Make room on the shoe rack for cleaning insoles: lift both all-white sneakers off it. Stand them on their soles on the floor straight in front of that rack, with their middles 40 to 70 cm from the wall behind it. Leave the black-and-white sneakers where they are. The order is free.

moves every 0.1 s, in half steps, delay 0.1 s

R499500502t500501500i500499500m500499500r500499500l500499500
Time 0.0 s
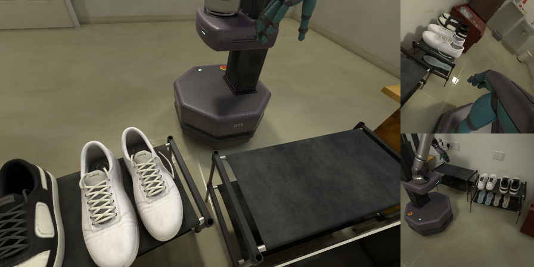C549 R555541372500600500403500474096t515488623i521606624m504606625r487607622l472604602e512450418

R488504492t500504501i500498501r500495500l500497502
R469510479500498500500t500515503i500492502m500495500
R442518461t500508502i500495501m500499500
R417526444500496500500t500499500i500498500m500497500
R402532431t500494499m500498500
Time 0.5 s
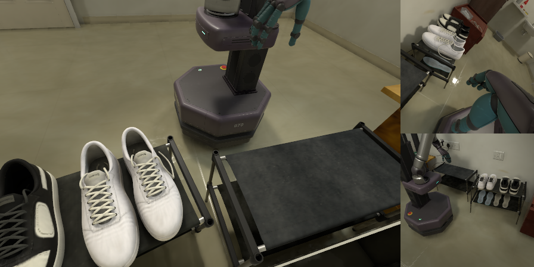C549 R549543367500600500404500474088t515498625i521599626m504603625r488602622l472601604e510450418

R393534426500496500500
R390536423498496499500i500501500
R390536423497494501500
R390536423
R393534423499496502500
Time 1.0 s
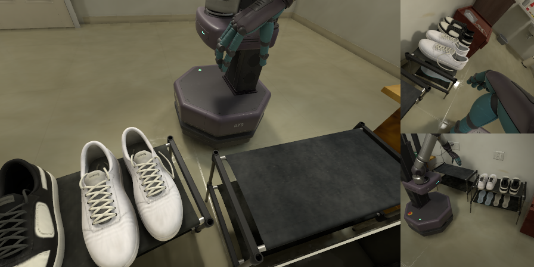C549 R526551351500600500405500470094t515492624i521601625m504601625r487602622l472601604e499454416

R391534422500496500500
R390534423500496500500
R390536423497496501500
R392536424497496501500
R391536422497496501500
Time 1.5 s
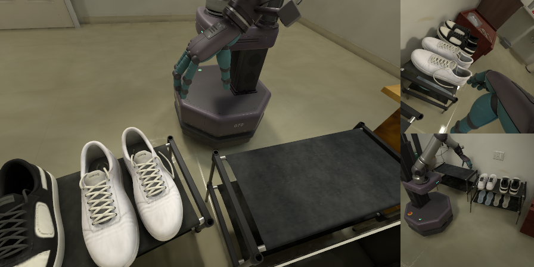C549 R502559334500600501406501467094t515492624i521601625m504601625r487602622l472601604e489461411

R391536422499494502500
R390534423
R392534424497496501500
R392534424497496501500
R393536423497496501500
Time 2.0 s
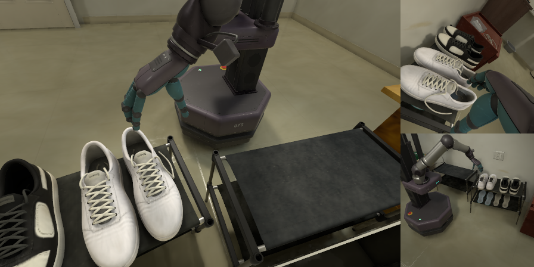C549 R479567317500600501407500464094t515492624i521601625m504601625r487602622l472601604e480473405

R395534424499496502500
R398534426500496500500
R408530433497496501500
R418526440497496501500
R434520451
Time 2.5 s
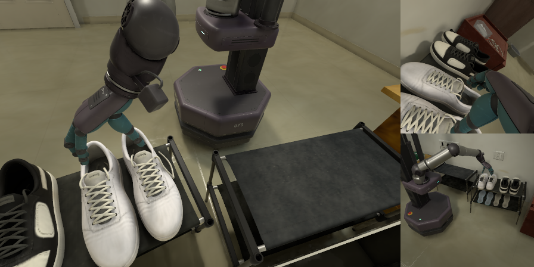C549 R457575301500600501408501461094t515492624i521601625m504601625r487602622l472601604e474489398

R448514462
R466508475
hold
hold
R500498500
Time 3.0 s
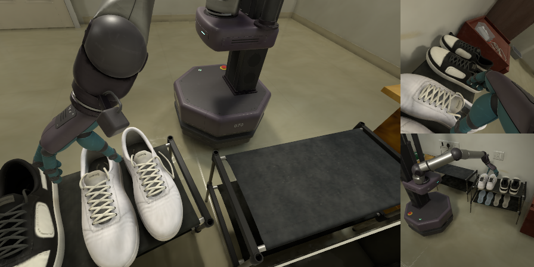C549 R447578295500600500408500460094t515492624i521601625m504601625r487602622l472601604e474499393

hold
R502498501500498500500
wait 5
R501496503
hold
hold
R502496501
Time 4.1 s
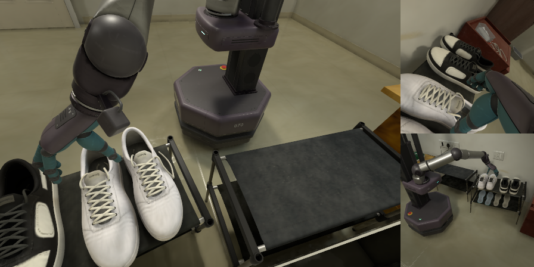C549 R447577295500600500409500459094t515492624i521601625m504601625r487602622l472601604e474498393

hold
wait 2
R502518501
R502540501
R503568499
R501580498500498500500
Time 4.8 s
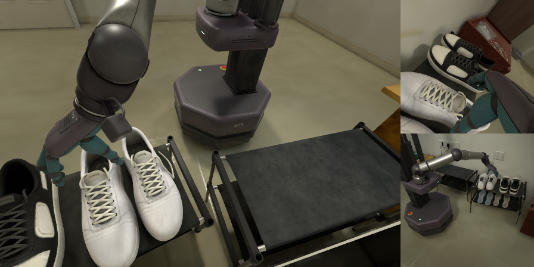C549 R448581295500600500409500459094t515492624i521601625m504601625r487602622l472601604e474500393

R502582497
R503574499
R503562499499498502500
R503546499
R503528499
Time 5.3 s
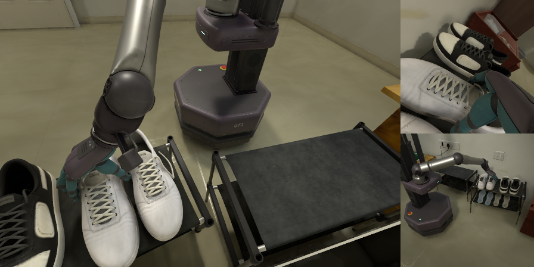C549 R448598294500600500409500458094t515492624i521601625m504601625r487602622l472601604e474509390

hold
hold
R499498502t500505500i500494500m500494500r500494500l500496502
Rt500511500i500488500m500488500r500488500l501491504
Rt500511500i500488500m500488500r500488500l501491504
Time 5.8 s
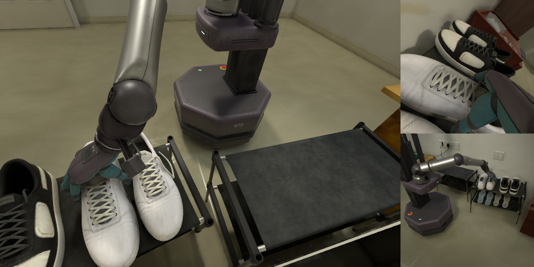C549 R448600294500600500409500458088t515495625i521598625m504598625r488598622l472599605e474512389

Rt500509499i500503500m500501500r500488500l501492503
Rt500504501i500498501m500499500r500497500
Rt500518501i500490501m500496500l500498501
Rt501530499i499481500m500490499r500496500
Rt501534497i499482499m500491499r500495500
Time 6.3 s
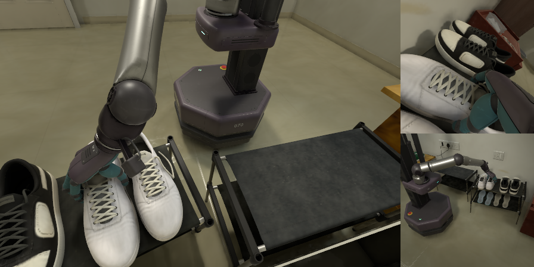C549 R448601294500600500409500458075t515502625i521593626m504592625r487590622l473590609e474512389

Rt501534497i499482500m500491500l500499500
Rt502533496i500481499m500490499r501494500l500498500
hold
R502496501i500481499r501494500
hold
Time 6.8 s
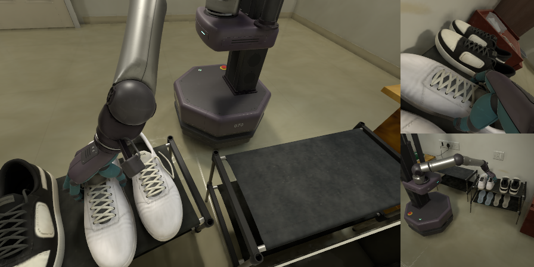C549 R448601294500600500409500458068t516507625i521590625m504589625r488588622l473588609e474512389

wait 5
Rt500529496r500494500
hold
hold
R501480503
R499466504
R496450509
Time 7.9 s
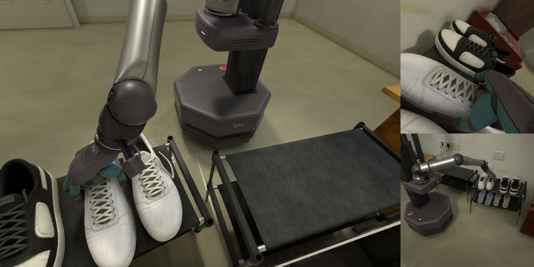C549 R448600294500600500409500458067t516507625i521590625m504589625r487587622l473588609e474511389

R493442517
R489444524
R488454528
R490470522
Rt499530496m501492500
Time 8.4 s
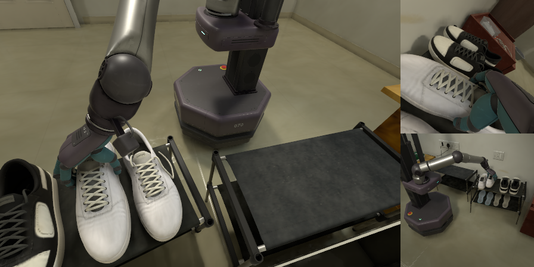C549 R446590297500600500409500458067t516507625i521590625m504589625r487587622l473588609e472503393

hold
R501496503
hold
hold
Re509494494
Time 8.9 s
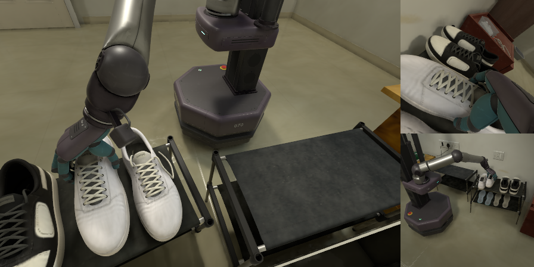C549 R446589299500600500409500458067t515507625i521589625m504589625r487587622l473588609e471501395

Re514488493
Re521484490
R496494509e521476495
R484494538e507460512
R467492570498504499500e488444535
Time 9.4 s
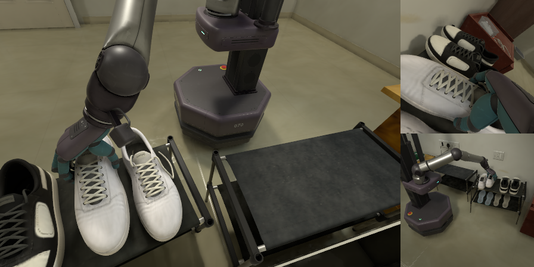C549 R445589300500600500409500458067t515507625i521589625m504589625r487587622l473588609e474499394

R453494601498506499500
R446494616500506500500
R444494622500506500500
R443494623500506500500
R443494623500508500500
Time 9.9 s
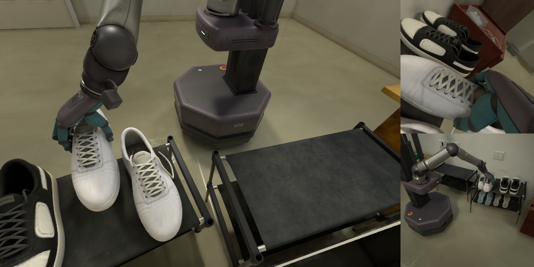C549 R435588321500600500408500462067t515507625i521589625m504589625r487587622l473588609e469486405

R445494624
R445494624500506500500
R443498623501506498500
R443506623501508498500
R444518619500508500500
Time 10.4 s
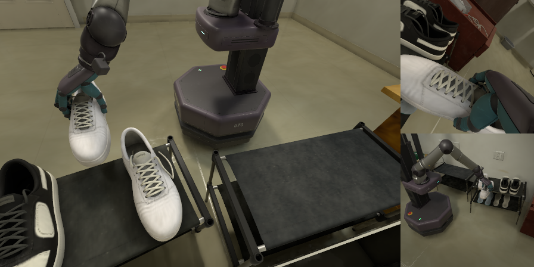C549 R423588348500600500406500466067t515507625i521589625m504589625r487587622l473588609e464475420

R446534616500506500500
R452552607500506500500
R455574595
R462592581500504500500
R469608564
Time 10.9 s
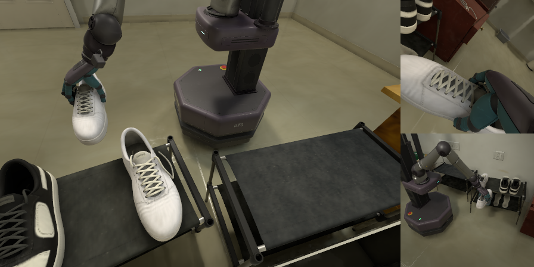C549 R411599371500600500405500470067t515507625i521589625m504589625r487587622l473588609e459475429

R478618548
R484626530500502500500
R489628519
R491630513e453622502
R493630510
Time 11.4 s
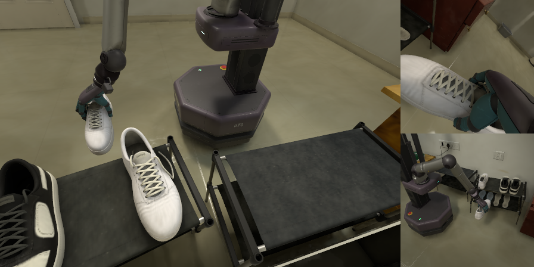C549 R407629380500600501404501471067t515507625i521589625m504589625r487587622l473588609e446499429

R493630510
R494630508
R494630508
R497630505
R497630505e506632502
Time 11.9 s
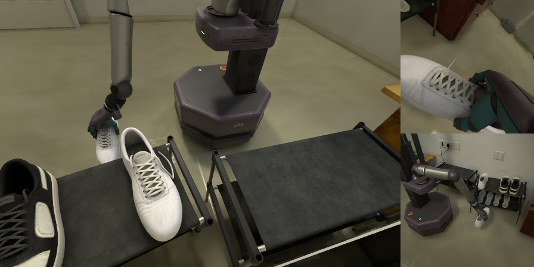C549 R406655381501600501404501472067t515507625i521589625m504589625r487587622l473588609e442521429

R499628502e516634498
R499620502e524628497
R500608500e532614492
R502590501e533602491
R502574501e533586491
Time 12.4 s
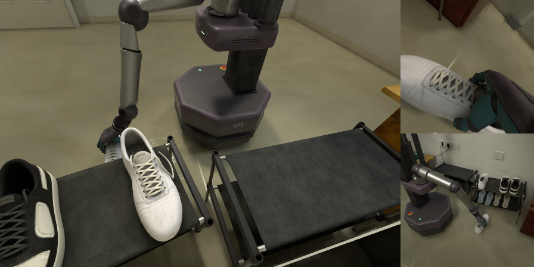C549 R405682381501600501404501472067t515507625i521589625m504589625r487587622l473588609e446549427

R500554500e529564493
R500540500t500519499i500488501m500495500r500496500e524548497
Rt500505500i500497500m500499500r500499500e513528499
R500508500t500498500i500502500m500502500r500502500l500502500
Rt500497500i500504500m500504500r500504500l501501500
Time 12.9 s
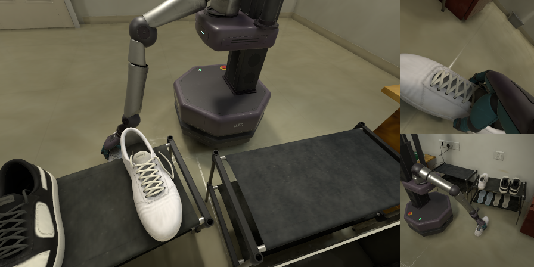C549 R405692381500600501404500472070t515505625i521590626m504589625r487587622l473588609e452562426

Rt500495500i500506500m500506500r500508500l501505499
Rt500495500i500505500m500506500r500508500l500508497
R500498500t500496500i500502500m500503500r500505500l499507497
hold
hold
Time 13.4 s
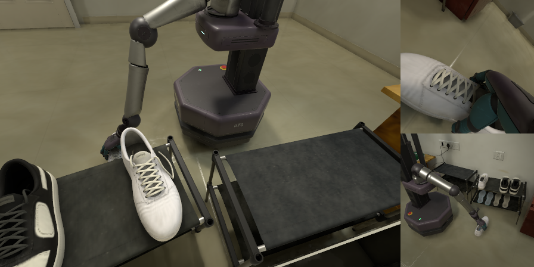C549 R405693381500600500404500472083t515498625i521597626m504596625r487596622l473596606e452563426

hold
hold
hold
R498500499
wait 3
R500474500t500496500i500503500m500504500r500504500l500503499
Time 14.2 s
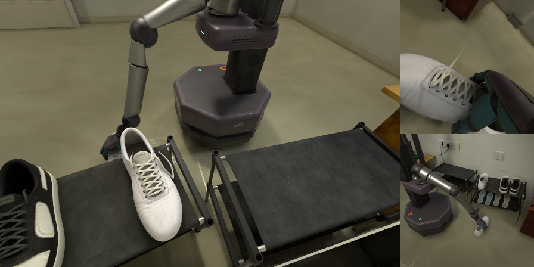C549 R405693381500600500404500472083t515498625i521596626m504596625r487596622l472597606e452563426

R500448500t500495500i500505500m500505500r500505500l500504498
R498410499i500504500
R502388501
R506370499
R512366493498498499500
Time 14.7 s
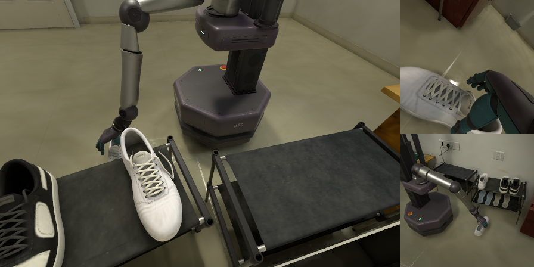C549 R405678381500600500404500472093t515493625i521601626m504601625r487601622l473598606e446550427

R522366486
R533370476500496500500
R547376466500494500500e504386491
R557382459500492500500e513388487
R562386455501490498500e521394483
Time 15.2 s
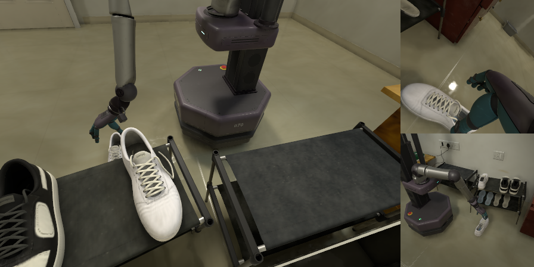C549 R411650376500600499405499469093t515493625i521601626m504601625r487601622l473598606e443522427

R564386452501490498500e529396479
R564388452501492498500
R564388452500492500500
R564388452500492500500
R564388452500490500500
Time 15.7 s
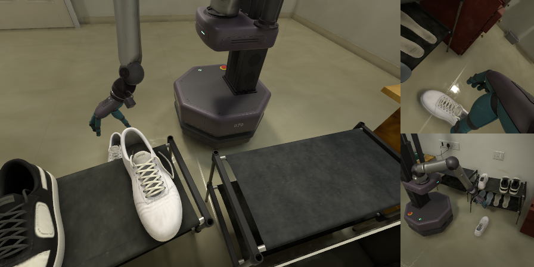C549 R425626366500600500407500463093t515493625i521601626m504601625r487601622l473598606e449500423

R564388452500490500500
R563388453500492500500e553414497
R564388452500492500500
R565390450500492500500
R567394444501492498500
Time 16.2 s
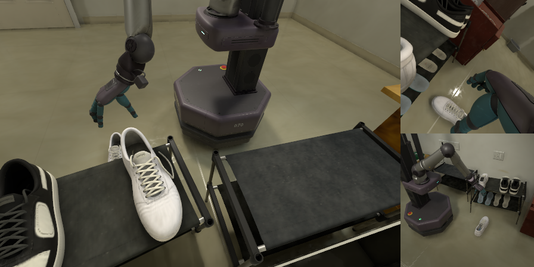C549 R438602355499600500410499457093t515493625i521601626m504601625r487601622l473598606e460480421

R569400438501492498500
R571410427498492499500
R572420416498492499500
R571434406
R569450397500496500500
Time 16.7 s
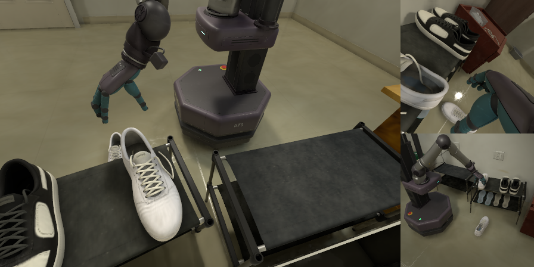C549 R453582340500600499412500452093t515493625i521601626m504601625r487601622l473598605e471469419

R567468393
R562482394500498500500
R553492403
R543498415
R533502433
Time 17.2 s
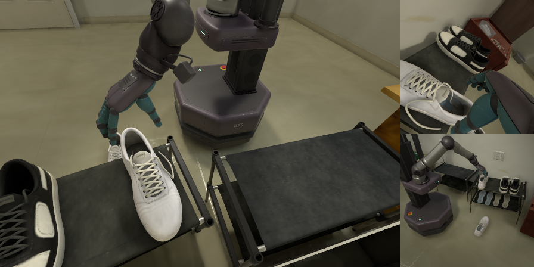C549 R466577317500600500413500451093t515493625i521601626m504601625r487601622l473598605e477474407

R526502447
R517500468
hold
hold
hold
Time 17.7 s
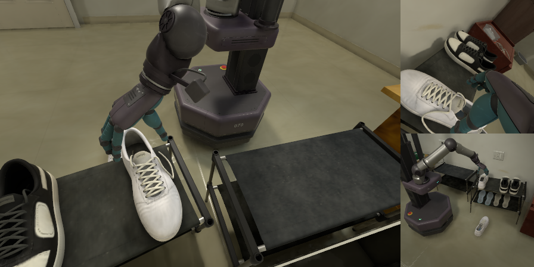C549 R470577308500600500413500451093t515493625i521601626m504601625r487601622l473598605e479480400

R502518501
R500540500
R500566500500498500500
R500578500
R501582503
R502574501
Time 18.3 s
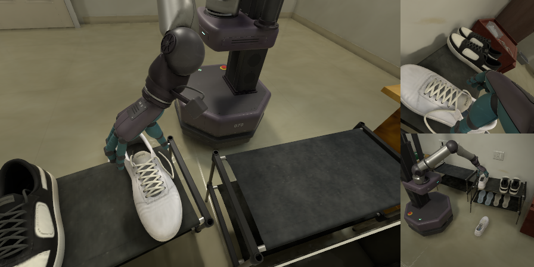C549 R470587308500600500413500450093t515493625i521601626m504601625r487601622l473598605e479485397

R499560502
R500546500
R500528500
hold
Rl499502499
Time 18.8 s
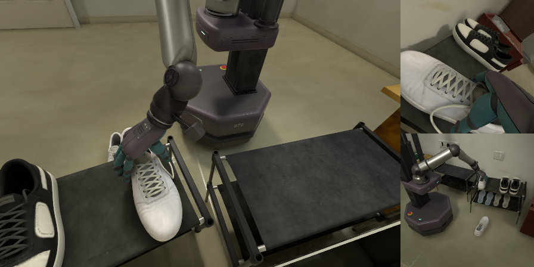C549 R470600308500600500413500450093t515493625i521601626m504601625r487601622l473598605e479493392

Rt500505500i500494500m500494500r500495500l499499501
Rt500511500i500488500m500488500r500489500
Rt500511500m500488500r500489500
Rt500510500i500503500m500501500r500489500l500501500
Rt500504501i500499501m500499500r501500500
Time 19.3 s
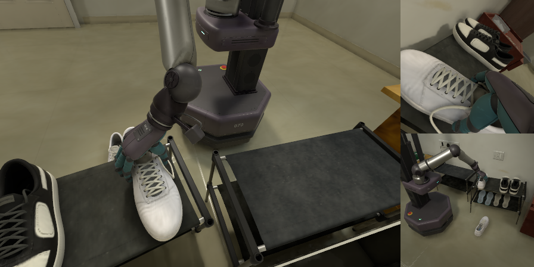C549 R470601308500600500413500450078t515500625i521593625m504593625r487592622l472597606e479493392

Rt500518501i500491501m500496500r501498500l501500500
Rt501530498i499482500m500491499r501497500l500498501
Rt501534497i499483500m500491499l500498501
Ri499483500m500490499r500495500
Rt501532496i500482499m500489499l500498501
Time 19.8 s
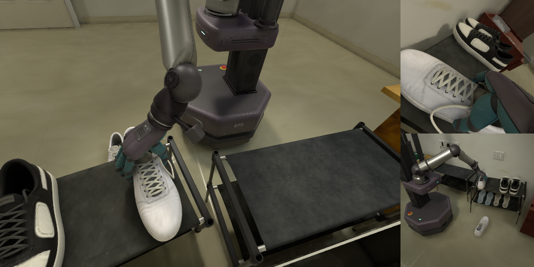C549 R470601308500600500413500450072t515505625i521592626m504592625r487592622l472596607e479493392

Rt501530496i500481499r500494500
Rl500498501
hold
Rr501494500l500498501
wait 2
Rl500498501
R503494502
hold
